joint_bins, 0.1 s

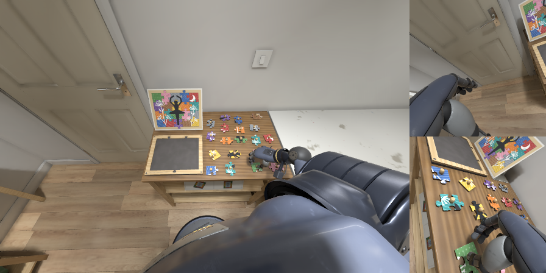R joints -35 14 37 119 57 -69 -47, 277 -396 46, 0 1 -100, 94 35 1, 22, tips 15 28 124, 24 66 126, 6 65 125, -10 40 66, -21 39 59. L joints 48 117 -36 143 89 -55 42, 350 355 386, 0 0 -100, -100 0 0, 96, tips 15 12 123, 21 -106 124, 4 -106 125, -13 -107 122, -28 -104 102. Torso joints 796. Base. Head -26 54. Camera 115 -32 698, 53 -26 -81, -44 -90 0

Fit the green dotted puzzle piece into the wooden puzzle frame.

127 128 129 128 129 128 127 58 128 128 128 128 128 128 128 128 128 128 128 128 128 128 128 129 129 128 129 128 128 128 255 128 128 128 128 128 128 128 128 128 128 128 128 128 128 128 128 128 128 128 128 128
